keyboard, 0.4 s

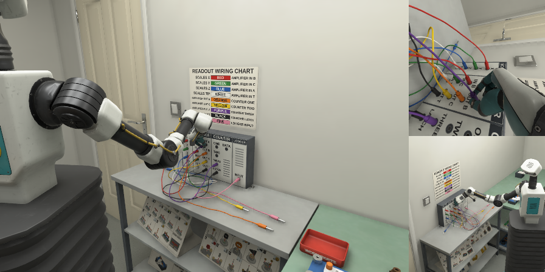R -19 403 1228, 40 77 50, -78 0 62, 0, tips 16 35 124, 17 58 125, 6 43 72, -10 40 64, -21 39 57. Base. Camera 595, -1 28 96, 100 2 0

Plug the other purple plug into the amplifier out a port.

> d8 r1 w8 x1 middle 0 0 -4 ring 0 0 -4 little 1 1 -2
